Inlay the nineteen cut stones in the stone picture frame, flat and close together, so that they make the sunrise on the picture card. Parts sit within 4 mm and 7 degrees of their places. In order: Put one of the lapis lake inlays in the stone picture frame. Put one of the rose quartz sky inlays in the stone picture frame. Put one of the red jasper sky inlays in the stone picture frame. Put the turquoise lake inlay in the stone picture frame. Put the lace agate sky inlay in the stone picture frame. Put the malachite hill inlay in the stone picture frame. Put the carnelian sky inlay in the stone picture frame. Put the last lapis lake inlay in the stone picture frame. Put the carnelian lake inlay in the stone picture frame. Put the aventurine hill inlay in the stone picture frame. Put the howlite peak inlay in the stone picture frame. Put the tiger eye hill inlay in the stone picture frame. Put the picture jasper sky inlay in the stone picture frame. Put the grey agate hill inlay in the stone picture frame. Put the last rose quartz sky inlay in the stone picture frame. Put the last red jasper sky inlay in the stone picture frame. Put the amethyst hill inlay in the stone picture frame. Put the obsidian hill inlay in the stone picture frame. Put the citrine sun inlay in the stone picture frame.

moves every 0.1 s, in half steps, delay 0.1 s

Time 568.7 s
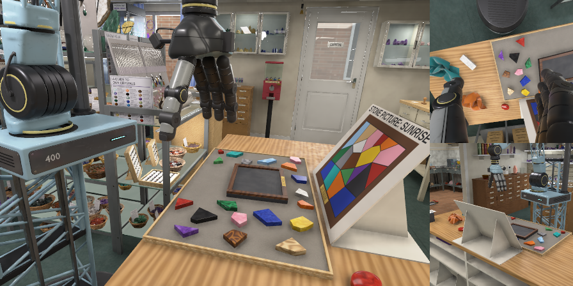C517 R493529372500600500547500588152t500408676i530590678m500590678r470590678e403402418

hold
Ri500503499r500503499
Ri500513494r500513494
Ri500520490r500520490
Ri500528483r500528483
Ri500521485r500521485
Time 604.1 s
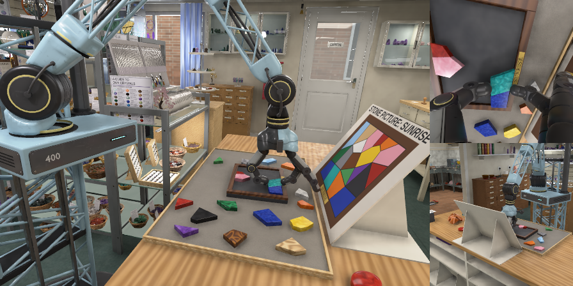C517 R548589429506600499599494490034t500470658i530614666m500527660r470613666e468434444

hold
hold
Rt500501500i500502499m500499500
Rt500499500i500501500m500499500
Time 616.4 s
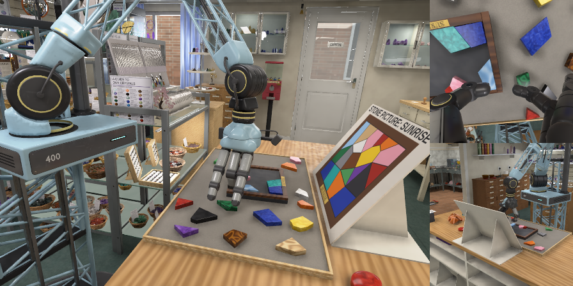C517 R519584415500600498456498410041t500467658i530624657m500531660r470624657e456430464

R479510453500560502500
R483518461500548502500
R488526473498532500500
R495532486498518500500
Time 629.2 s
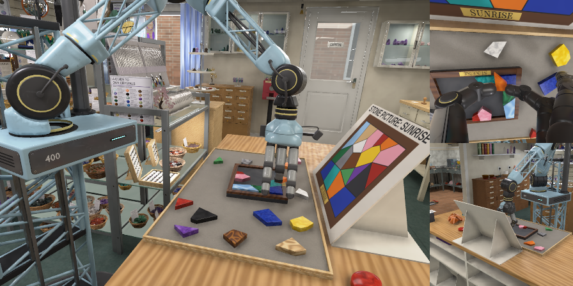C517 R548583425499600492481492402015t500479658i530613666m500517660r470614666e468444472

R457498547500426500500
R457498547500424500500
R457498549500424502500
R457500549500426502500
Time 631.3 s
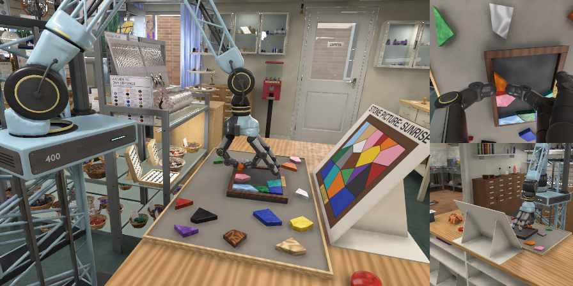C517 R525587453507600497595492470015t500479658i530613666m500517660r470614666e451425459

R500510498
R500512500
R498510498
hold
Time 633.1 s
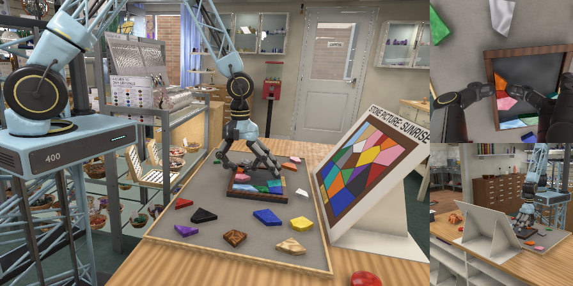C517 R525589452507600498595492470021t500477658i530620660m500521660r470621660e453426458

hold
hold
R500490498t500497500m500503500
R501480492498496500500t500494500m500507500
R504476472500490500500t500490501m500510500
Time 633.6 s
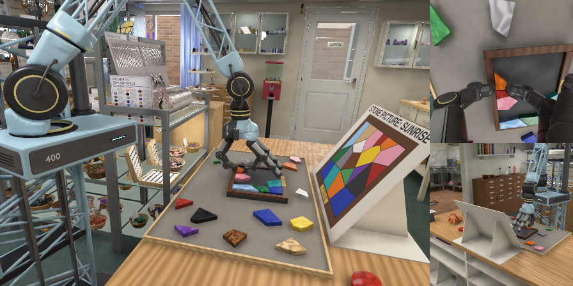C517 R525589452507600498595492470022t500476658i530625657m500522660r470624657e453425458

R508478447500482500500t500491501m500509500
R516484421500474502500e508492451
R519490404500468504500t500497500e518498443
R520496396500464504500e523502430
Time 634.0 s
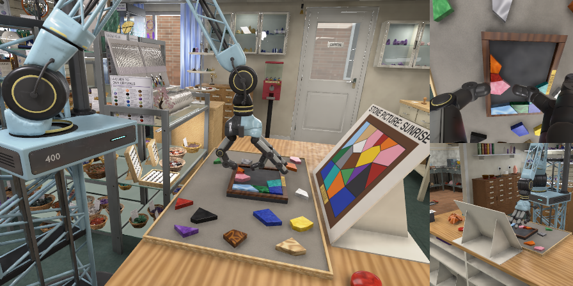C517 R527584442507600498598493482041t500467658i530625657m500532661r470624657e452423451

R520498392500464502500e525504424
R520498390500462502500e525506424
R522500390500462502500
R524504390500462502500
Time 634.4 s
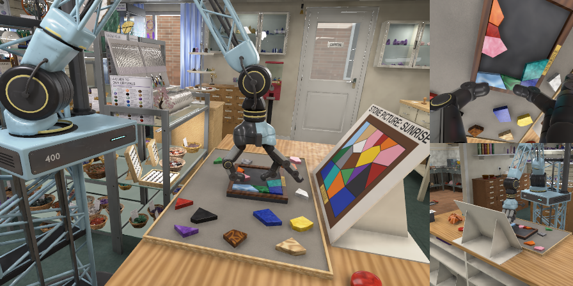C517 R531584420505600500599495510044t500466658i530625657m500533661r470624657e457424435

R520506392498464502500
R517510407498468502500
R516516423500474500500
R510522447500482500500
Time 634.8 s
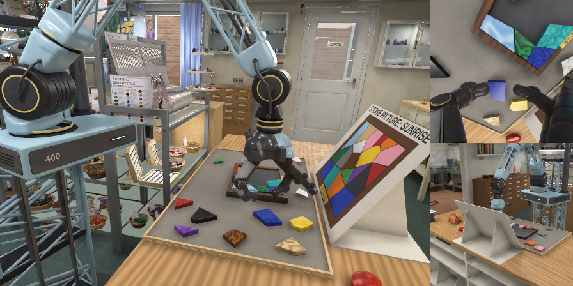C517 R535585398503600501593497536044t500466658i530625657m500533661r470624657e462427420

R506528469498490500500
R503524488498496500500
R502516496
R500506500
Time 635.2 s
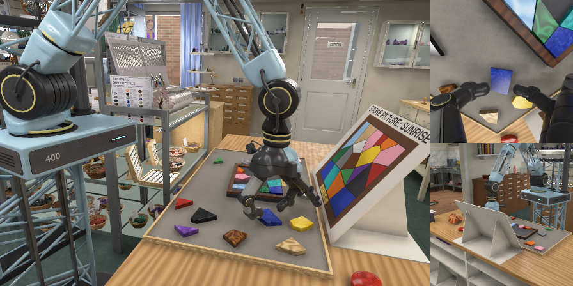C517 R536590390502600501589498545044t500466658i530625657m500533661r470624657e466431413

hold
hold
hold
R500506498t500503500m500498500
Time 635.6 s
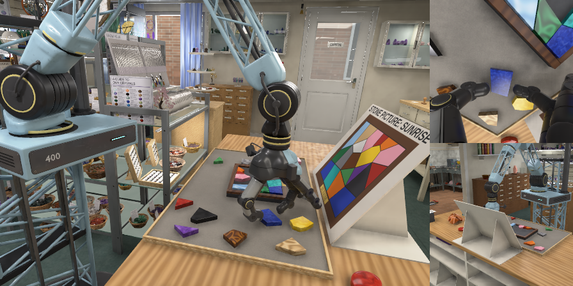C517 R537591390502600501589498545044t500466658i530625657m500533661r470624657e467432413

R500512500t500507500m500495500
Rm500494500
Rm500494500
R498500500t500498500m500494500
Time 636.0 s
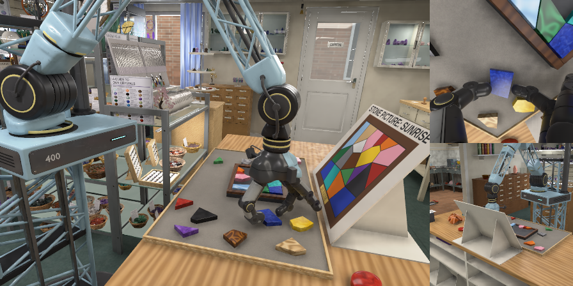C517 R537593390502600501589498545035t500470658i530625657m500529661r470624657e468433413

Rt500499499m500498499
Ri500497502m500498498r500496503
Rt500502499i500496504m500497498r500493506
R500498500i500496504m500497499r500493506
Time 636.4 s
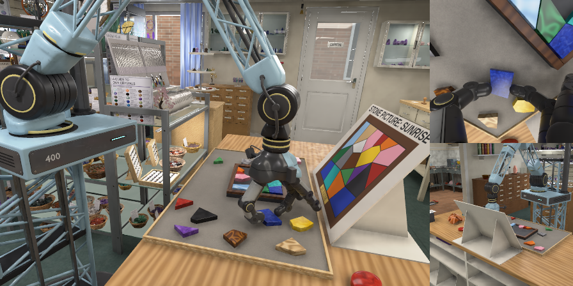C517 R536593390502600501589498545033t500470658i530624658m500526660r470623658e468432413

R500490500i500494505r500494505
R500478502500502500500i500497502r500495503
R503462516500504500500r500497502
R509452535500508500500r500498501
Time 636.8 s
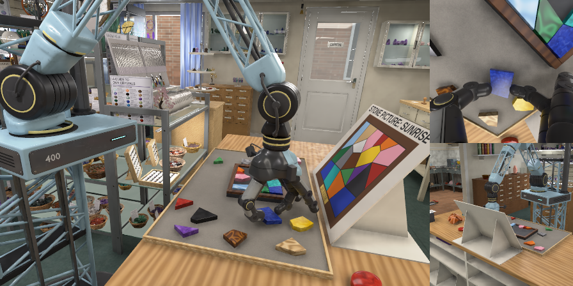C517 R536591390502600501590498544033t500470658i530615665m500526660r470615665e466431414

R517458567500516500500
R523472597500524500500e493492571
R528484612500526500500e502500580
R529492616500528500500
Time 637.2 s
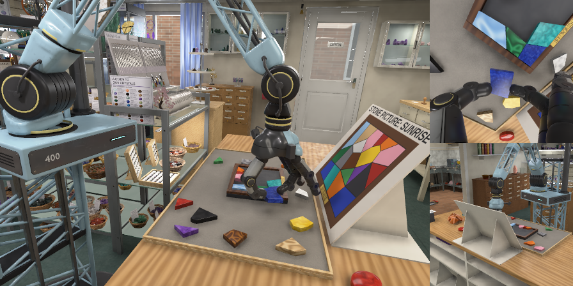C517 R540583403503600501594497534032t500470658i530613667m500526660r470613666e463428423

R528496614500528500500
R528498616500526500500
R529500616500526500500
R526504610500526500500
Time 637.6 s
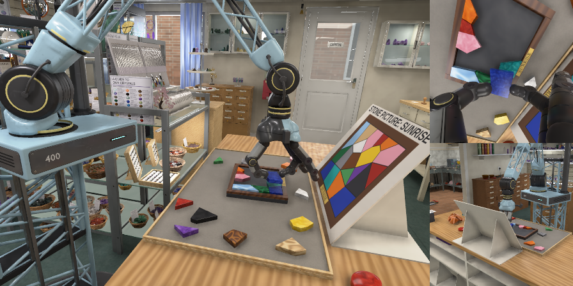C517 R546581428503600500599497514032t500470658i530613667m500526660r470613666e464430440

R523508597502522500500
R520510579502518500500
R514516553500512500500
R508522533500508498500
